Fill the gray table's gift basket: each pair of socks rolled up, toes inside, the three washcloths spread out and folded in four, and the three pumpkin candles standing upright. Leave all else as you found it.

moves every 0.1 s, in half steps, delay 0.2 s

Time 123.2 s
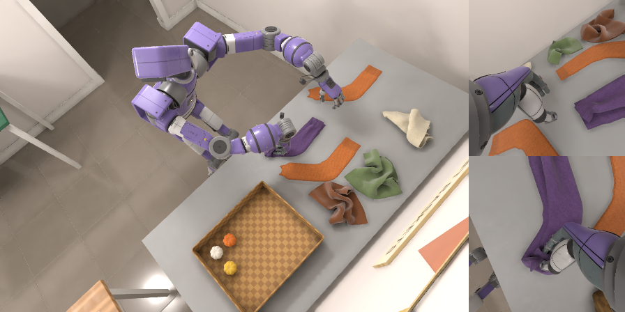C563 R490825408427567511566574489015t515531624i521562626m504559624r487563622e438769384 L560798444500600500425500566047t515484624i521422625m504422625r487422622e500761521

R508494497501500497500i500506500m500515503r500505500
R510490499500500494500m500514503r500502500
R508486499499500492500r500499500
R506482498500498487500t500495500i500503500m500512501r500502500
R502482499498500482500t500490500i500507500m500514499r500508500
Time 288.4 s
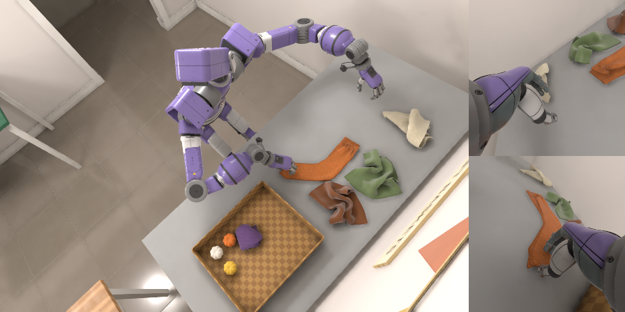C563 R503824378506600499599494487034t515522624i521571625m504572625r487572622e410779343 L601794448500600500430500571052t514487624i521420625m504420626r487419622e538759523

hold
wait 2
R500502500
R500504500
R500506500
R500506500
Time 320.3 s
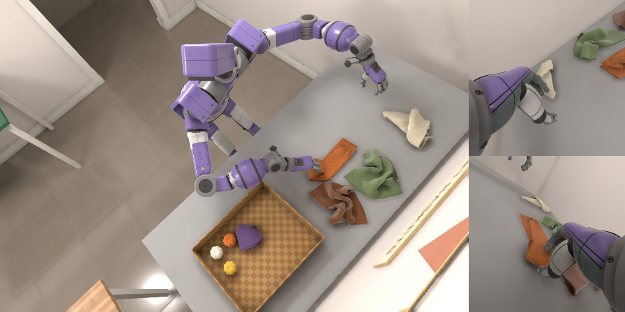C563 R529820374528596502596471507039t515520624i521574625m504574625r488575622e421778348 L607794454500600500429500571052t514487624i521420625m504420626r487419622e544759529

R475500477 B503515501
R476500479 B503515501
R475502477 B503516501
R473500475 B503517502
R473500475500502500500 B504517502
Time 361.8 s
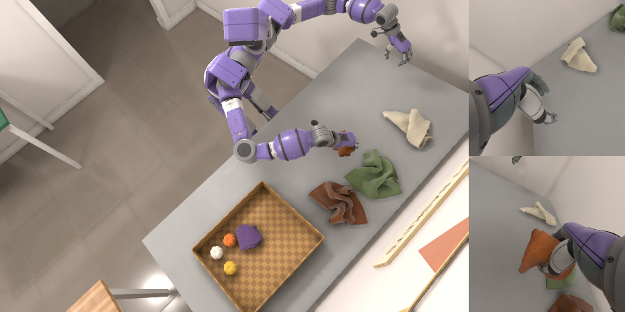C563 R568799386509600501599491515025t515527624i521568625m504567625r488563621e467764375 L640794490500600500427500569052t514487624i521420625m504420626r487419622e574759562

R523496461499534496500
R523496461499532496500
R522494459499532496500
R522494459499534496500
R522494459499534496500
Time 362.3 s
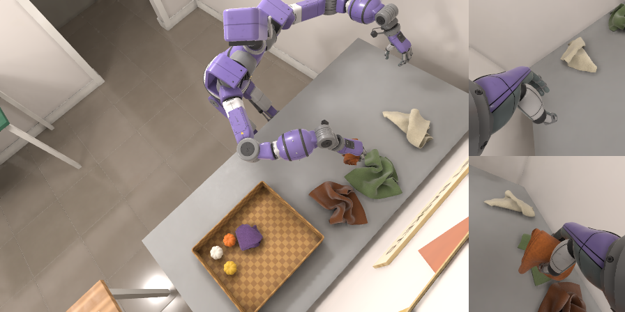C563 R574797375512599497598488485025t515527624i521568625m504567625r488563621e470764375 L640794490500600500427500569052t514487624i521420625m504420626r487419622e574759562

R523494461499532496500
R522494459499532496500
R523494461499532496500
R521494463499532496500
R519496468499526496500
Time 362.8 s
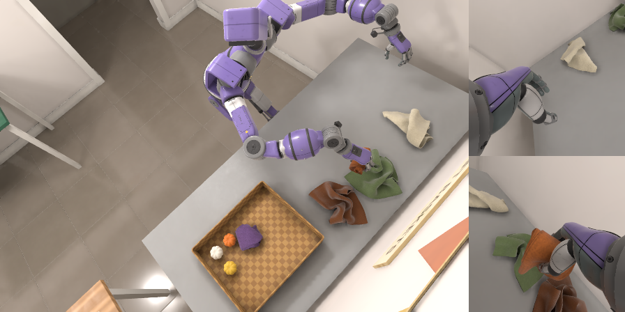C563 R580796364513599494589485457025t515527624i521567625m504567625r488563621e477764377 L640794490500600500427500569052t514487624i521420625m504420626r487419622e574759562

R513496477497518499500e519492506
R508498485497512499500e513488502
R504498492e507496502
R501500497500502500500e503500501
R500502500500502500500
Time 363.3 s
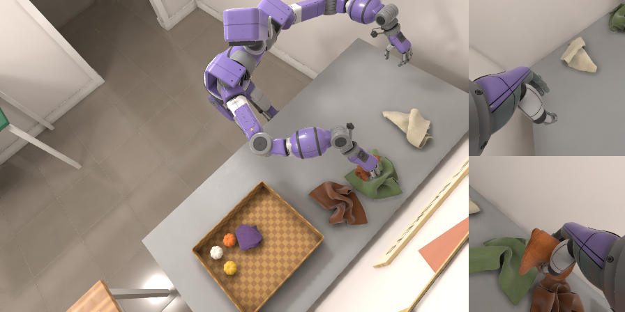C563 R584795357513599490578483440025t515527624i521567625m504567625r488563621e483762379 L640794490500600500427500569052t514487624i521420625m504420626r487419622e574759562

hold
hold
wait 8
B500499500
B500498500
B499496499
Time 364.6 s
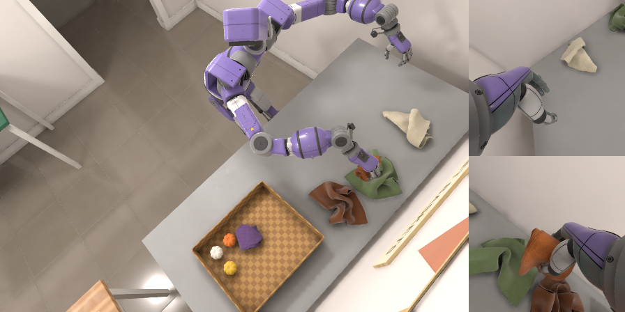C563 R584795356514598489577483439025t515527624i521567625m504567625r488563621e483762380 L640794490500600500427500569052t514487624i521420625m504420626r487419622e574759562

B499495499
B499493499
B499492499
B499491498
B498491498
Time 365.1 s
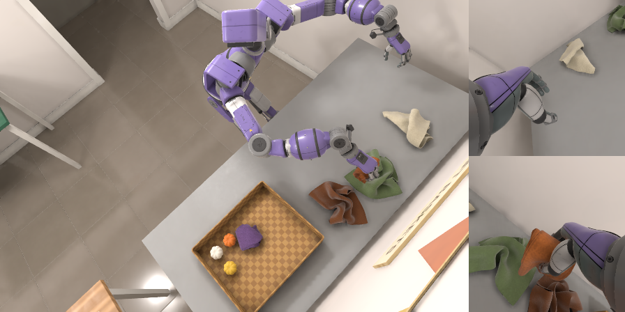C563 R582795355514598489577483439025t515527624i521567625m504567625r488563621e482762378 L638794488500600500427500569052t514487624i521420625m504420626r487419622e573759560

B498490498
B498489498
B498489498
B498489498
B499490499
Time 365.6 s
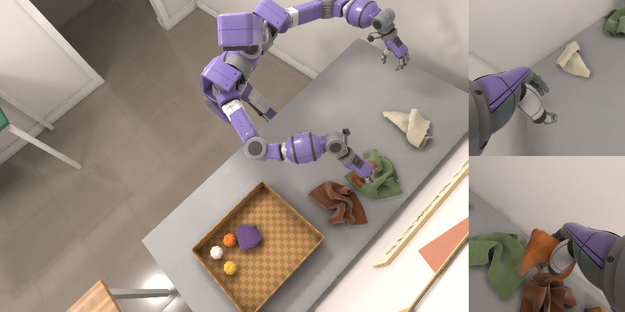C563 R578795350514598489577483438025t515527624i521567625m504567625r488563621e477762374 L634794484500600500428500569052t514487624i521420625m504420626r487419622e570759556

B499490499
B499491498
B498492498
B499493499
B499494499
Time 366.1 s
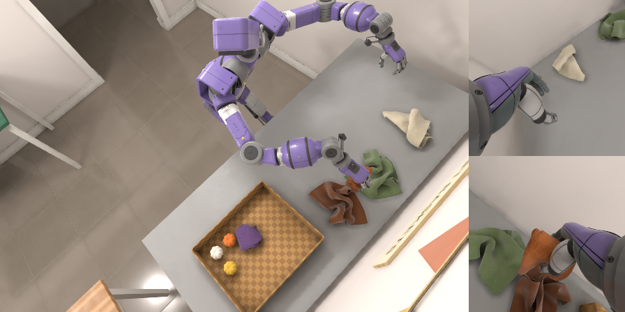C563 R573795345514598489576483438025t515527624i521567625m504567625r488563621e473762370 L631794478500600500428500570052t514487624i521420625m504420626r487419622e567759551

B499495499
B499497499
B500498500
hold
B500499500
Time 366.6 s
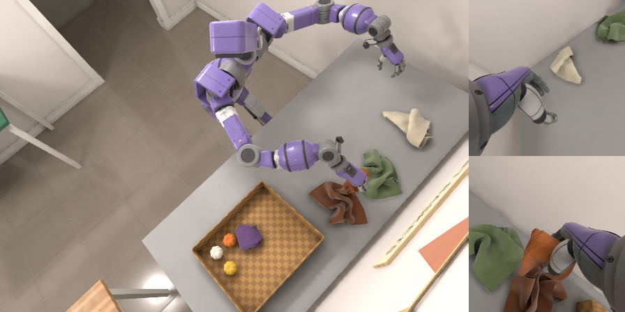C563 R570795343514598489576483437025t515527624i521567625m504567625r488563621e470762368 L629794475500600500429500570052t514487624i521420625m504420626r487419622e565759549

B499497499
B499495499
B499494499
B499493499
B499492499
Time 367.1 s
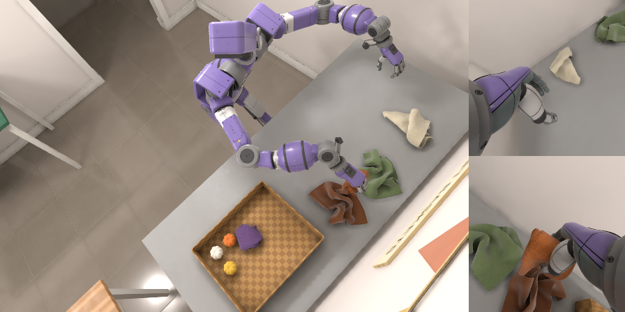C563 R569795342513598489576483437025t515527624i521567625m504567625r488563621e469762367 L628794475500600500429500570052t514487624i521420625m504420626r487420622e564759548

B499491499
B498490498
B498490498
B498490498
B499490498
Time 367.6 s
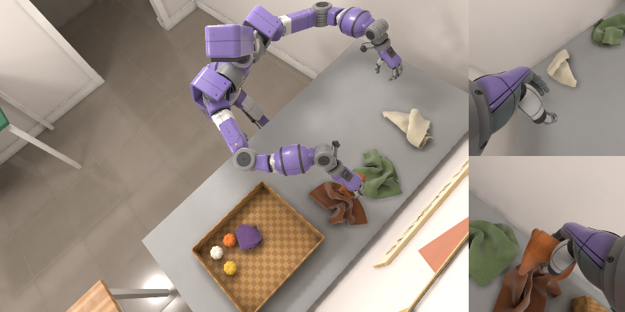C563 R566795338513598489576483437025t515527624i521567625m504567625r488563621e466762364 L625794470500600500429500570052t514487624i521420625m504420626r487419622e561759544

B498489498
B498490498
B498490499
B499491499
B499492499
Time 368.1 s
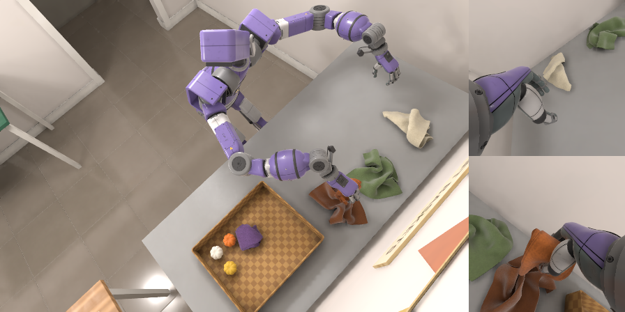C563 R561795333513599489575483436025t515527624i521567625m504567625r488563621e461762360 L621794465500600500430500571052t514487624i521420625m504420626r487419622e558759540

B499494498
B499495499
B500496499
hold
hold
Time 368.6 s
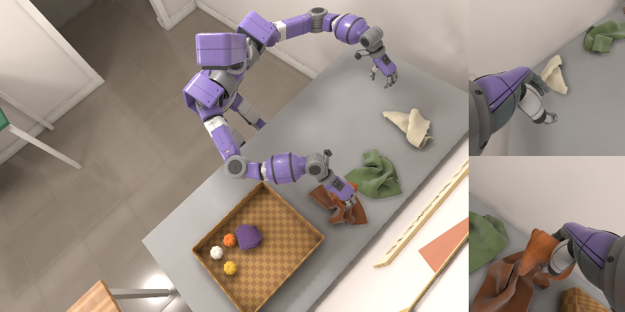C563 R557795330513598489575483436025t515527624i521567625m504567625r488563621e458762357 L618794462500600500430500571052t514487624i521420625m504420626r487419622e555759536

B499499500
B499498500
B499496500
B499495499
B499493499
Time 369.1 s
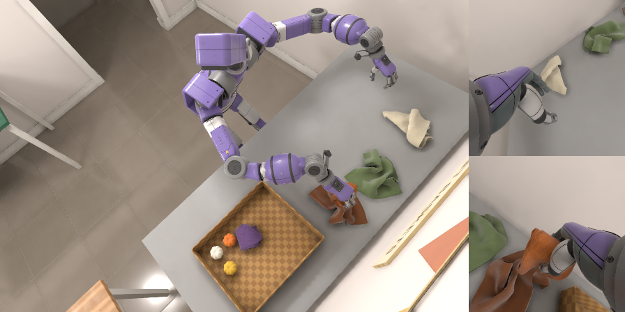C563 R557795330513598489575483436025t515527624i521567625m504567625r488563621e457762356 L617794461500600500430500571052t514487624i521420625m504420626r487420622e555759536

B499492499
B499492499
B499491498
B498490498
B498489498
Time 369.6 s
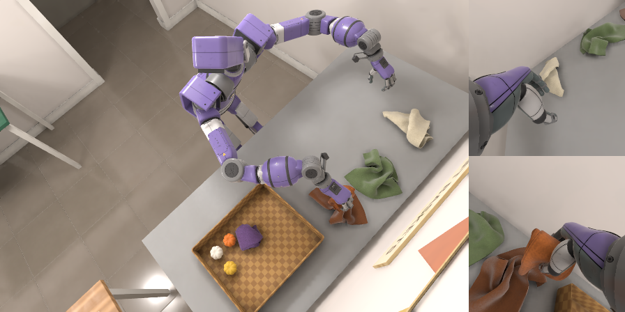C563 R554795326513598489575483436025t515527624i521567625m504567625r488563621e454762354 L615794458500600500430500572052t514487624i521420625m504420626r487419622e553759533

B498489498
B499490498
B499490498
B498490498
B498490498
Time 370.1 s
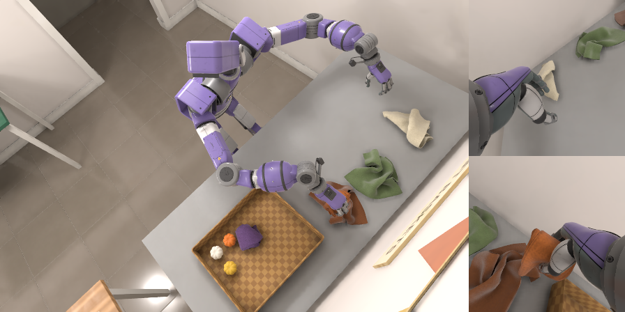C563 R549795322513598489574483435025t515527624i521567625m504567625r488563621e449762350 L611794453500600500431500572052t514487624i521420625m504420626r487419622e549759528

B498491499
B499492499
B499492499
B499494499
B499495499
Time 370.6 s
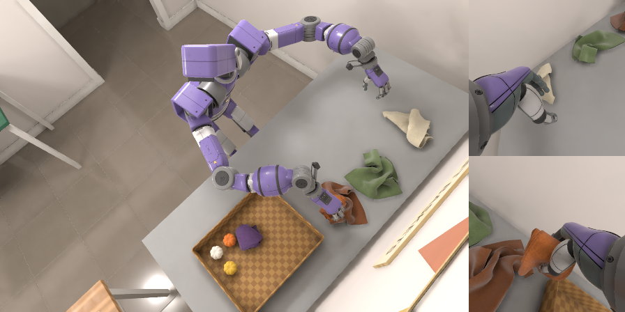C563 R544795318513598489574483435025t515527624i521567625m504567625r488563621e445762346 L607794448500600500431500572052t514487624i521420625m504420626r487419622e546759524

B499497499
hold
B500499500
hold
B500497500
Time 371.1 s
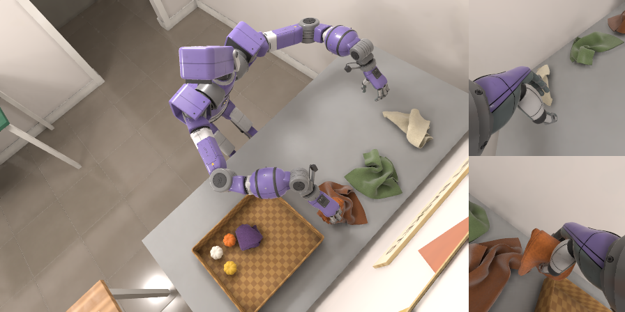C563 R542795316513598489573483434025t515527624i521567625m504567625r488563621e443762345 L605794446500600500431500573052t514487624i521420625m504420626r487419622e544759522

B500496499
B499494499
B499493499
B499492499
B499492498
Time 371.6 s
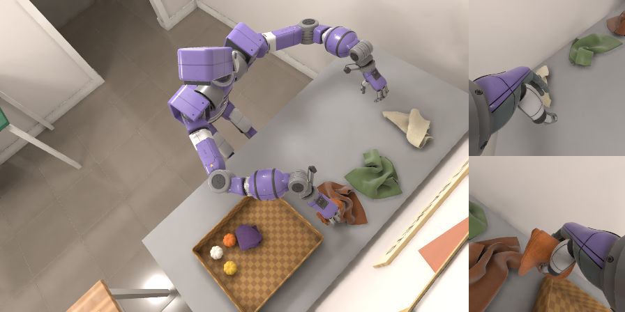C563 R541795314513599489573483434025t515527624i521567625m504567625r488563621e442762344 L604794445500600500431500573052t514487624i521420625m504420626r487419622e543759521

B498491498
B498490498
B498490499
B498489498
B498489498
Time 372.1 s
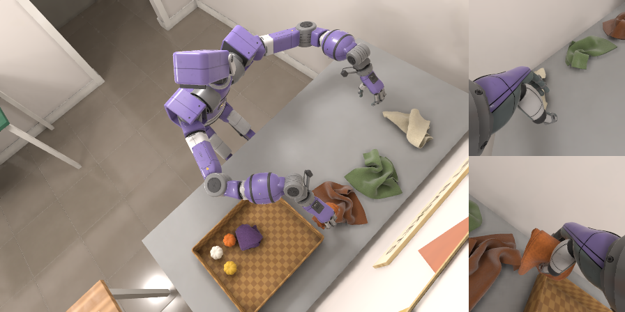C563 R536795310513598489573483434025t515527624i521567625m504567625r488563621e438762340 L600794440500600500432500573052t514487624i521420625m504420626r487419622e540759517

B498489498
B499490499
B499491498
B499492498
B499493499
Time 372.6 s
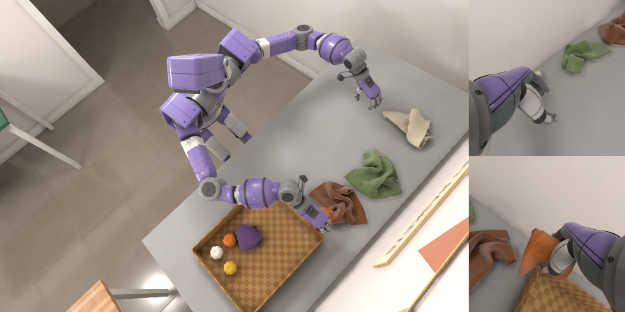C563 R531795306513598489573483433025t515527624i521567625m504567625r488563621e433762337 L596794435500600500432500574052t514487624i521420625m504420626r487419622e536759512

B499493499
B499494499
B499496499
B499498500
hold
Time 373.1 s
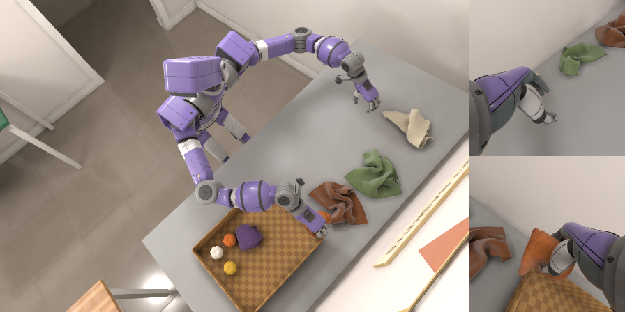C563 R528795303513598489572483433025t515527624i521567625m504567625r488563621e429762334 L593794432500600500433500574052t514487624i521420625m504420626r487419622e534759509

B500499500
B500498499
B500496499
B499495499
B499494499
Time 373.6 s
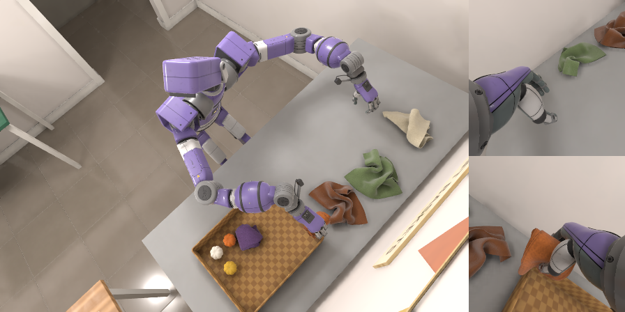C563 R527795302513598488572483433025t515527624i521567625m504567625r488563621e429762333 L593794431500600500433500574052t514487624i521420625m504420626r487419622e533759508

B499493499
B499491499
B498490499
B498490498
B498490498
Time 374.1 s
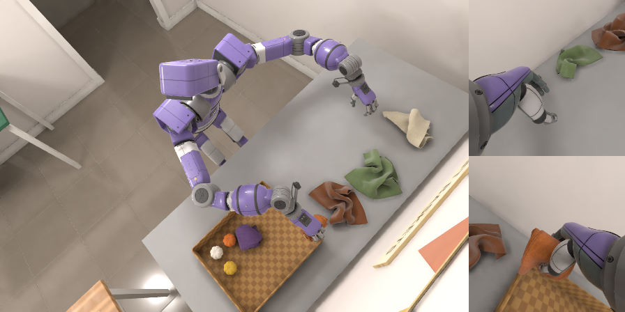C563 R524795299513598488572483433025t515527624i521567625m504567625r488563621e426762331 L590794428500600500433500574052t514487624i521420625m504420626r487419622e531759506

B498489498
B499489498
B499490498
B498490498
B498491499
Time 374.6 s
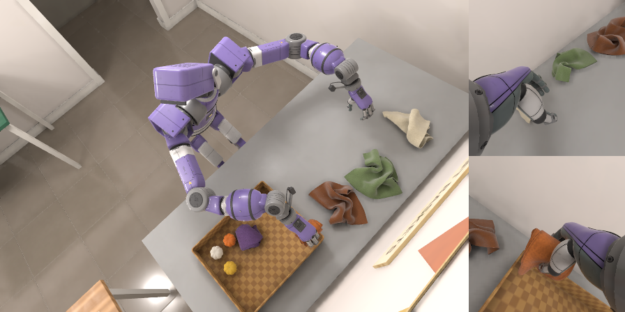C563 R518795295513598488571483432025t515527624i521567625m504567625r488563621e421762327 L585794423500600500434500575052t514487624i521420625m504420626r487419622e527759501

B499492499
B499493499
B499494499
B499495499
hold
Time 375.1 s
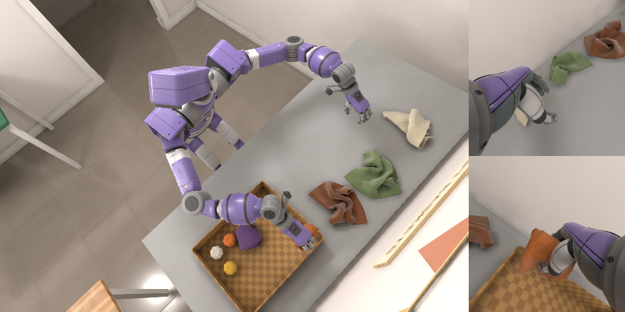C563 R515795291513599488571483432025t515527624i521567625m504567625r488563621e417762324 L582794419500600500434500575052t514487624i521420625m504420626r487419622e524759497

B500498499
hold
B500498500
B499497500
B499496499
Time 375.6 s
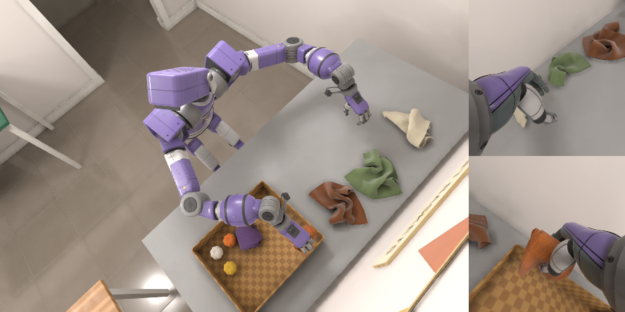C563 R513795290513598488571483432025t515527624i521567625m504567625r488563621e415762323 L581794418500600500434500575052t514487624i521420625m504420626r487419622e523759496

B499495499
B499493499
B499492499
B499491498
B498490498
